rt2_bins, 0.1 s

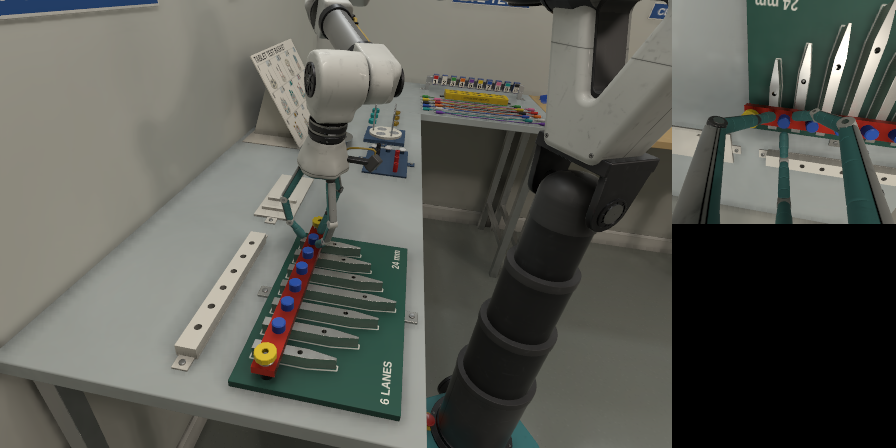R 365 -196 61, 3 -12 -99, 79 61 -5, 30, tips 0 -21 199, 19 10 199, -18 10 199. Base. Camera 539 383 473, -30 -79 -54, -95 31 7

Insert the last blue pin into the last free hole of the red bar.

0 128 128 130 128 128 128 211 128 128 128 128 128 128 128 128 128 128 128 128
